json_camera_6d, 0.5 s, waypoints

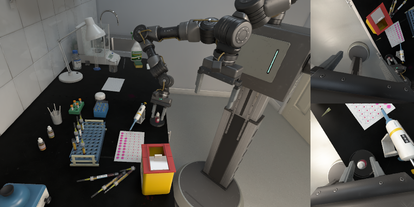R 13 76 1093, -24 96 15, -93 -27 26, 46. L 192 -23 636, -9 83 55, -71 -44 55, 110. Camera 705, 9 -83 -55
{"right": {"position": [0.013, 0.076, 1.093], "rotation": [-0.293, 0.078, -0.953, -0.926, -0.273, 0.262], "gripper": 0.046}, "left": {"position": [0.192, -0.023, 0.636], "rotation": [-0.697, 0.347, -0.628, -0.712, -0.440, 0.547], "gripper": 0.110}}

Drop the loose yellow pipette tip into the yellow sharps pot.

{"right": {"position": [0.011, 0.072, 1.074], "rotation": [-0.384, 0.103, -0.917, -0.897, -0.275, 0.345], "gripper": 0.046}, "left": {"position": [0.192, -0.023, 0.636], "rotation": [-0.696, 0.347, -0.628, -0.712, -0.440, 0.547], "gripper": 0.110}}
